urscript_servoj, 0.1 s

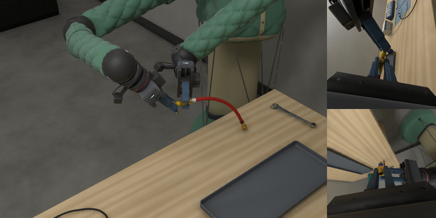R joints 73 57 -60 88 -61 94 107, 805 -375 992, -18 62 -76, -96 -27 0, 15. L joints 116 -14 -125 95 -147 81 42, 792 -333 987, 98 -7 -16, -17 -5 -98, 15. Torso joints 573. Camera 1720 -399 1663, -80 0 -60, 4 100 -5
servoj([1.2674, 1.0016, -1.0518, 1.5275, -1.0651, 1.6407, 1.8660]) # right
rq_move(219) # right
servoj([2.0254, -0.2378, -2.1779, 1.6588, -2.5632, 1.4185, 0.7396]) # left
rq_move(220) # left
set_torso([0.573])

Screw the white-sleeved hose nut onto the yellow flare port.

servoj([1.2653, 1.0018, -1.0506, 1.5274, -1.0611, 1.6379, 1.8662]) # right
rq_move(255) # right
servoj([2.0344, -0.2610, -2.2121, 1.6580, -2.5972, 1.4497, 0.7570]) # left
rq_move(255) # left
set_torso([0.574])
